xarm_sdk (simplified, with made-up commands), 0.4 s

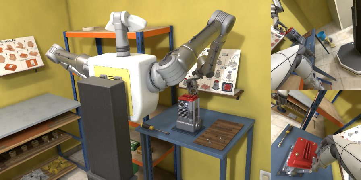R 618 -65 243, -3 -10 -99, 36 93 -11, 5, tips 17 35 122, 18 67 124, 7 47 80, -11 43 71. L 311 360 116, 0 0 -100, -30 95 0, 74, tips 9 10 133, 16 -112 134, 6 -47 81, -11 -43 72. Base. Camera -827 -788 817, 73 61 -31, 62 -78 -8
right.set_servo_cartesian([617.7, -64.9, 243.3, -173.9, 0.6, 158.9])
right.set_gripper_position(43)
right.move_thumb(17.2, 35.2, 122.1)
right.move_index(18.3, 66.6, 123.5)
right.move_middle(6.7, 46.6, 80.0)
right.move_ring(-11.1, 43.2, 71.2)
left.set_servo_cartesian([311.1, 360.4, 116.3, 179.8, 0.1, -162.5])
left.set_gripper_position(604)
left.move_thumb(8.7, 10.2, 133.0)
left.move_index(16.4, -112.5, 134.2)
left.move_middle(6.2, -46.8, 80.7)
left.move_ring(-10.7, -43.4, 71.9)
base.move(0.0, 0.0, 0.0)

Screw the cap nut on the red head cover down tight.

right.set_servo_cartesian([617.2, -66.6, 241.7, -175.4, -4.6, 202.6])
right.set_gripper_position(40)
right.move_thumb(17.0, 35.4, 122.1)
right.move_index(18.6, 66.5, 123.2)
right.move_middle(6.6, 47.0, 79.7)
right.move_ring(-11.1, 43.2, 71.3)
left.set_servo_cartesian([311.4, 359.1, 116.6, 179.8, 0.1, -162.5])
left.set_gripper_position(606)
left.move_thumb(8.8, 10.4, 133.3)
left.move_index(16.6, -112.6, 134.2)
left.move_ring(-10.7, -43.4, 71.8)
base.move(0.0, 0.1, 0.0)
